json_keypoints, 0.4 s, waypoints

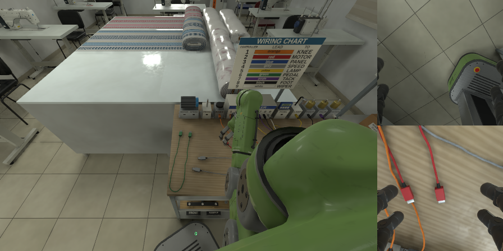R 368 -457 100, 3 0 -100, 9 100 0, 97, tips 19 -57 147, 18 55 147, -18 56 147, -18 -56 147. L 299 499 26, 0 0 -100, 38 -93 0, 126, tips 18 74 147, 18 -74 147, -18 -74 147, -18 74 147. Base. Head -30 50. Camera 99 -38 715, 56 -32 -76, -50 -87 0
{"right": {"points": [363.8, -456.8, 219.5, 362.5, -515.4, 99.6, 372.7, -399.2, 99.4], "thumb": [18.5, -57.1, 147.1], "index": [18.4, 55.5, 146.9], "middle": [-18.4, 55.9, 147.0], "ring": [-18.4, -55.9, 146.9]}, "left": {"points": [299.6, 499.0, 145.9, 326.8, 431.6, 25.6, 271.5, 566.8, 26.1], "thumb": [18.4, 74.0, 146.6], "index": [18.4, -74.1, 146.5], "middle": [-18.4, -74.1, 146.5], "ring": [-18.4, 74.1, 146.5]}, "base": [0.0, 0.0, 0.000], "head": [-0.524, 0.868]}

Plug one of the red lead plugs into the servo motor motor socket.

{"right": {"points": [363.9, -456.9, 219.8, 363.8, -502.8, 100.0, 371.8, -412.2, 99.8], "thumb": [18.5, -46.6, 147.1], "index": [18.4, 38.0, 146.9], "middle": [-18.4, 38.5, 147.0], "ring": [-18.4, -38.5, 146.9]}, "left": {"points": [299.7, 499.1, 145.8, 326.9, 431.6, 25.7, 271.6, 566.8, 26.0]}, "base": [-0.1, -0.2, 0.000]}
